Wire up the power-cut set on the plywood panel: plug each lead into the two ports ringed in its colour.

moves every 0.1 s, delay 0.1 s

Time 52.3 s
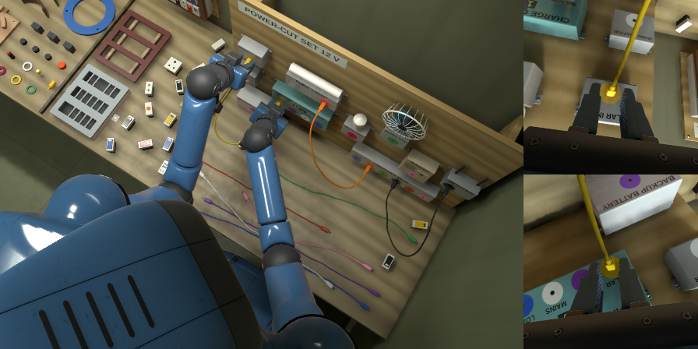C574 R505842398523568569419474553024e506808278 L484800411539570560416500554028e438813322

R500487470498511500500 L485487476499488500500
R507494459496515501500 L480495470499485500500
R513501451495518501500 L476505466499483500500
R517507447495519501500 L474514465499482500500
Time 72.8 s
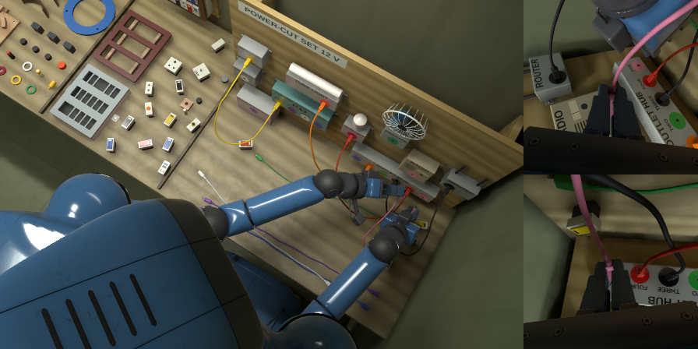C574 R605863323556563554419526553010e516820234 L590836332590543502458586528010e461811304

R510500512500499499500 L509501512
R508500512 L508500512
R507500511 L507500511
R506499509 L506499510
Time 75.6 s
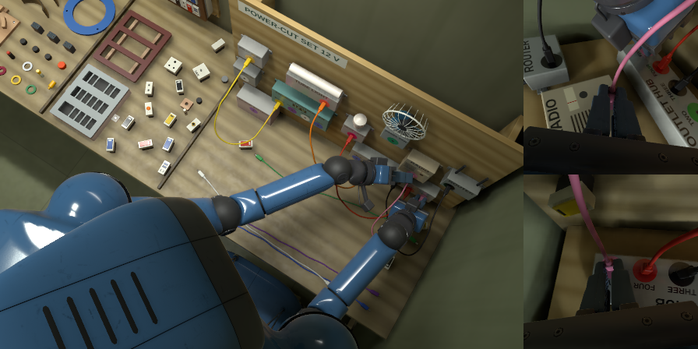C574 R612863332555562555419526552010e523819242 L596836341591542502459587528010e469806310

hold
hold
L500499500
hold
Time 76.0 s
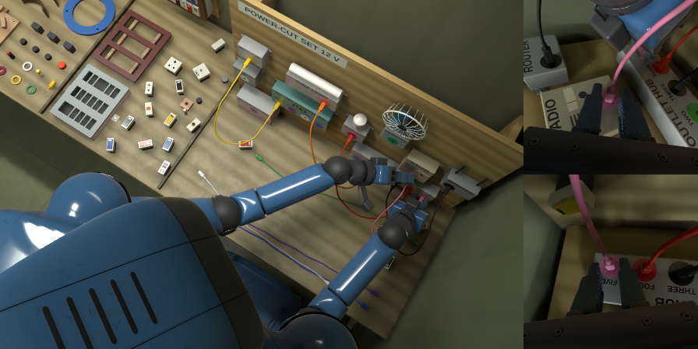C574 R611863332555562555419526552024e523819242 L596836341591542502459587528028e469806310

hold
R498497496 L495498499
R494493492 L488495497
R493493492 L488494497
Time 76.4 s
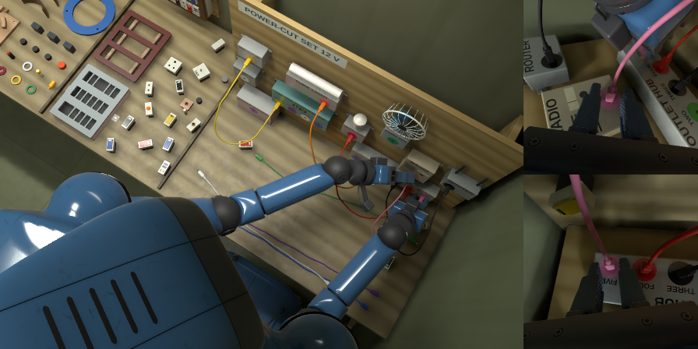C574 R611862331555562555419526552024e523820242 L596836341590543502459587528028e468807309

hold
R499499499 L499499499
hold
hold
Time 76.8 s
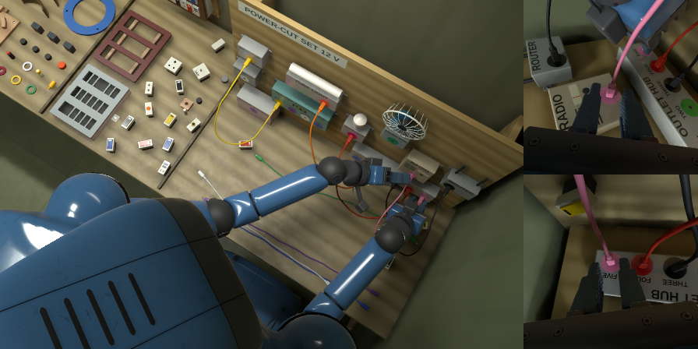C574 R609860329555562555419526552024e521820240 L592834340591542502459587528028e465808308

hold
L499499500
hold
R498498498 L497499500
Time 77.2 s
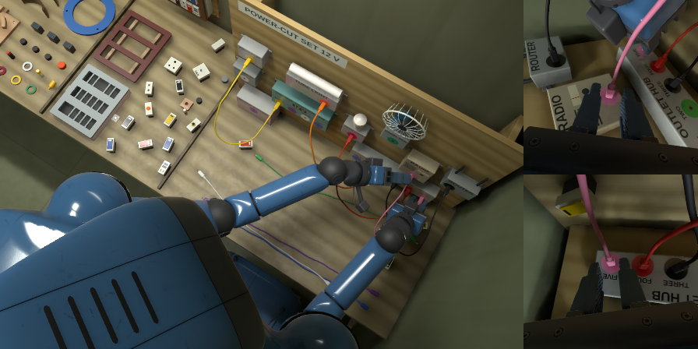C574 R609861329555562555419526552024e521820240 L593834340591542502459587528028e465808308

R497497497500501501500 L496499499501499501500
R497497496500502501500 L495499499
R497496496500502501500 L495498499500499501500
R496496496500502501500 L495497500500499501500
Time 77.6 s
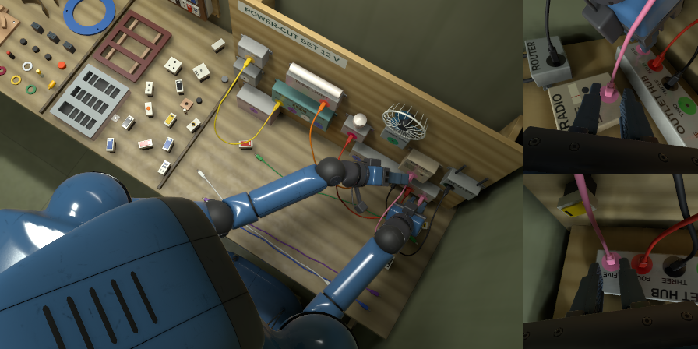C574 R608859328556563554420525554024e520820238 L591834340590543503458586529028e464810308

R495497497500502501500 L495498500500499501500
R496497497500502501500 L496499499500498501500
R496497497 L496499499
R496497496500501501500 L495498499500499501500
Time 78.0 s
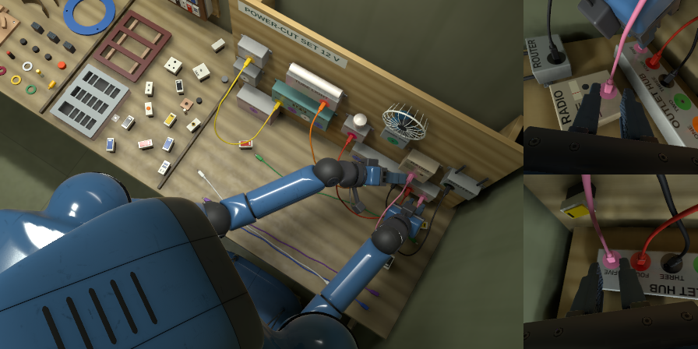C574 R606858326556564552421524556024e518820237 L589833340589545505456585527028e462810307

R497497496500502501500 L495498500500499501500
R497497497500502501500 L495498499500499501500
R496497497500502501500 L495498500500499501500
R496497496500502501500 L495499500500499501500
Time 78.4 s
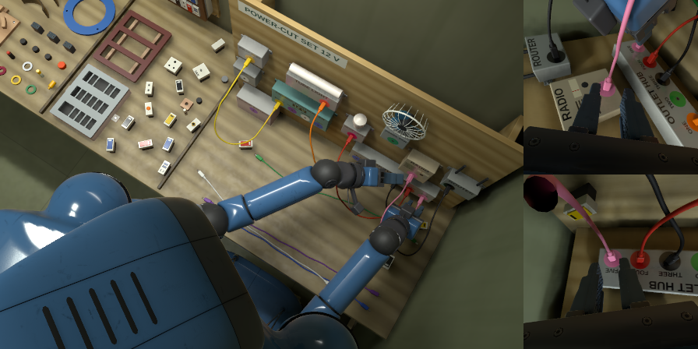C574 R605857325557565551422523558024e517820236 L587832339588546506454585527028e460811306

R496497496 L495499499500498501500
R496497496500501501500 L496499499500499502500
R496498496 L496499499500499501500
R496498496501501500500 L496499500500499501500
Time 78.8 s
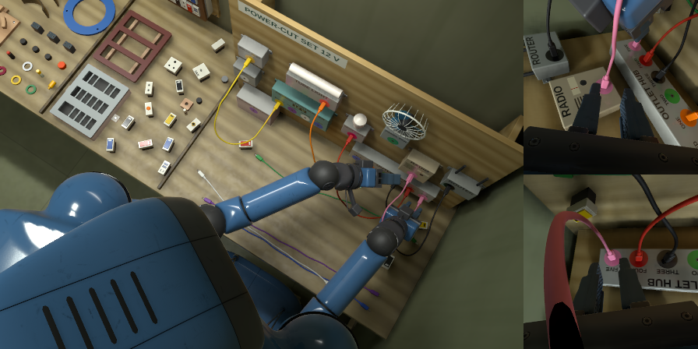C574 R603856323557566550423522560024e516820235 L585832339587548508452584526028e459812305

R496498497501502500500 L495500499500499501500
R496498497500502501500 L495499499500499501500
R496498496 L495499499500499501500
R496498496500501500500 L496499500500499501500
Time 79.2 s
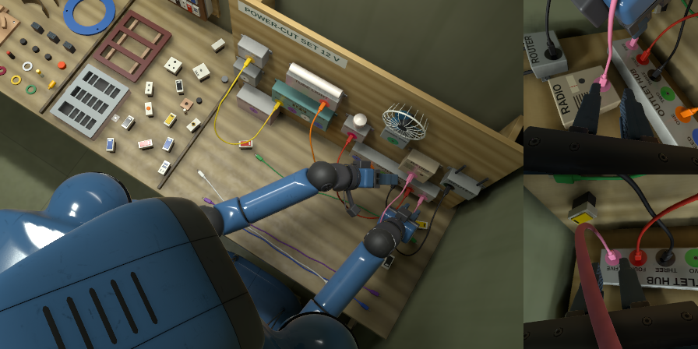C574 R601855322557566549424521561024e515820233 L583832339587549509450583525028e458813304

R496498496501502500500 L496500499500499501500
R496497496 L496499499500499501500
R496497496500501501500 L496499499500498501500
R496498496500501501500 L495499499500498501500
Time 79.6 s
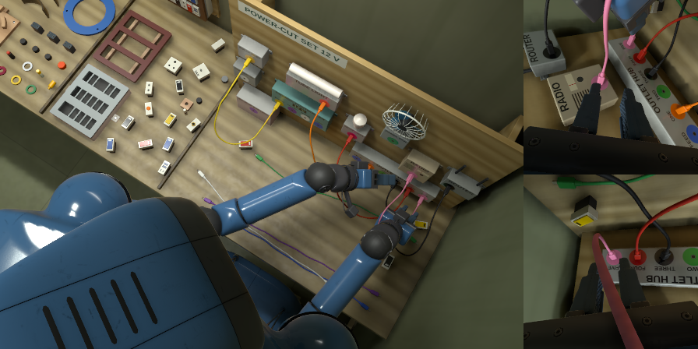C574 R600854320558565548425520563024e513820231 L581832339586551511448582524028e457813304

R496498496500501500500 L495500499500499501500
R495497496500502500500 L495500499500499501500
R495497496 L495499499500499502500
R495498496501501501500 L496499499
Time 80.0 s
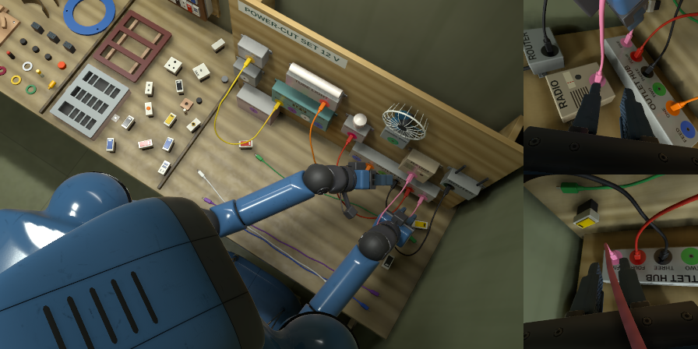C574 R598853319559566546427520565024e512820230 L579832339584552513446581523028e455814303

R495498495 L496498499500499501500
R494497495501501500500 L495499498
R493496495 L494499498500499501500
R499499499500500500500 L499498499500500500500
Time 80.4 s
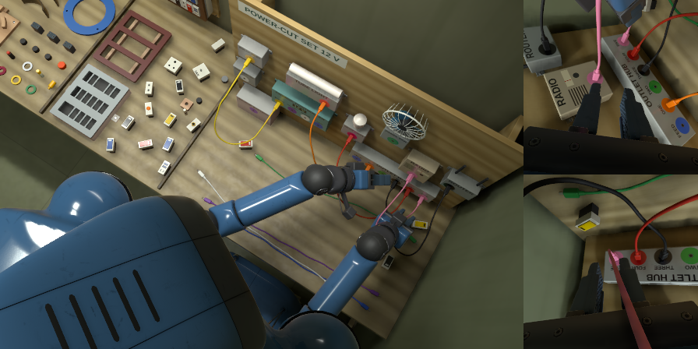C574 R597853317559567545428519567024e511820229 L577832338583554514445580522028e454814303

R500499500501498499500 L501498499
hold
hold
R498498500501499500500
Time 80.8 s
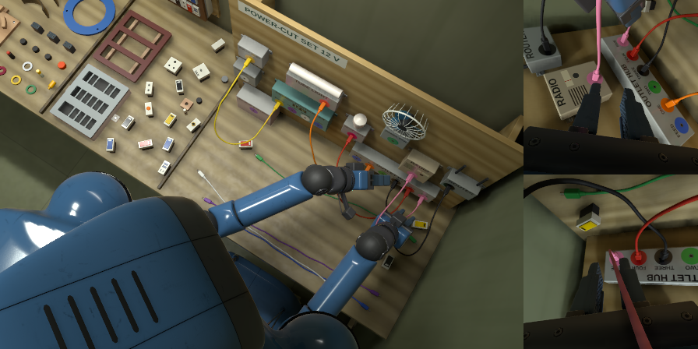C574 R597853317559567545428519567024e512820229 L577832338583554513445580522028e455814303

hold
hold
R505496499498499498500 L480499496500495505500
R512493499495499497500 L460499493499490510500
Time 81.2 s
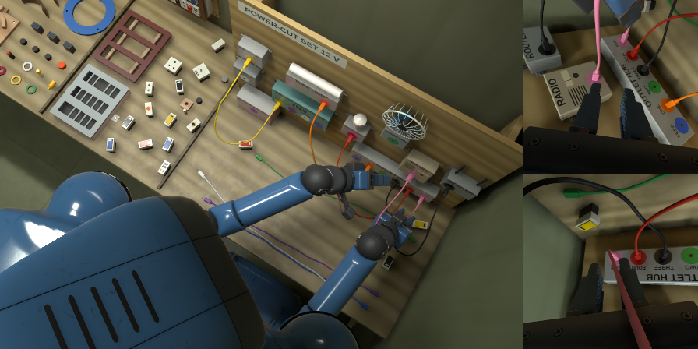C574 R598853318559567544428520566024e512820230 L577832338583554514444580522028e453815302

R514492499494500497500 L452500492499488512500
R515492500493501497500 L451501494499487512500
R515494500493501497500 L452503497499487513500
R515494500493501497500 L454505499499487514500
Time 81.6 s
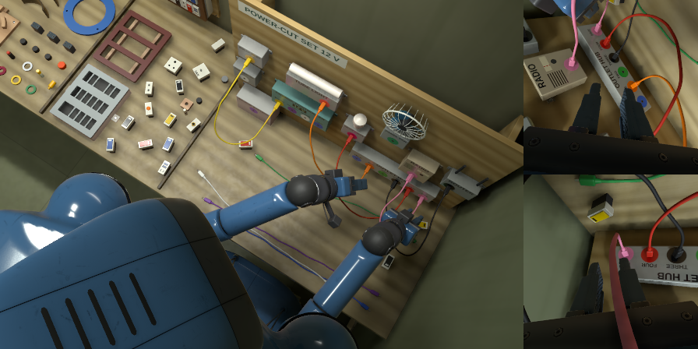C574 R604850317563568538429529564024e517820235 L556832335568568527428569509028e443818297

R514494500493501497500 L456506501500487514500
R513494499493501497500 L457507502500486514500
R512494498492501497500 L460508505500486514500
R512494497492501497500 L462509507501486514500
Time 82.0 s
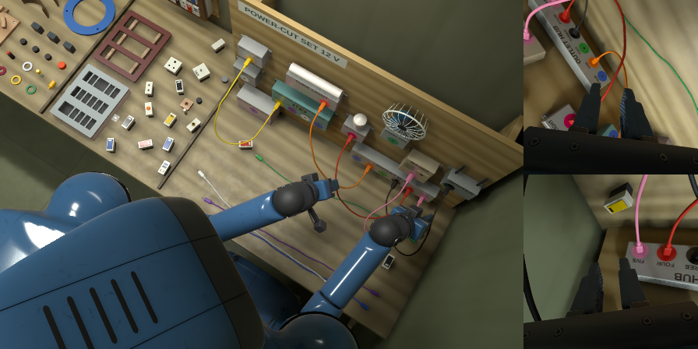C574 R610848317566569529432539561024e521820240 L537834336546580538415553493028e438819295

R512494498493502497500 L465511510501486514500
R510495498493502498500 L467513512501486514500
R509496498493501498500 L469516515501486514500
R508496497493501497500 L471517518502486513500
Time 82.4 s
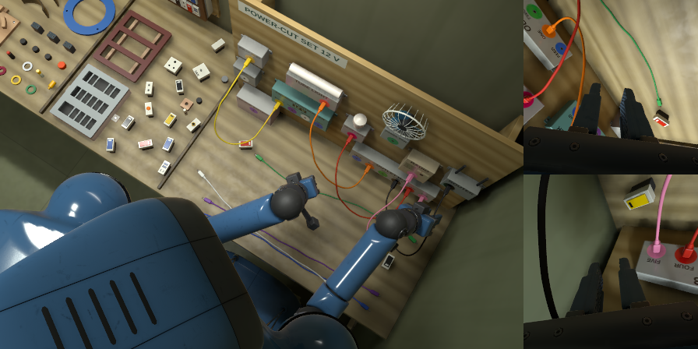C574 R615845316569570520434548558024e524819244 L522840341520586547409535476028e438819295

R507495496493501497500 L473519520503486513500
R505497496493501497500 L473522522503486512500
R503498497 L473525525502486512500
R501499499 L474528528502486512500
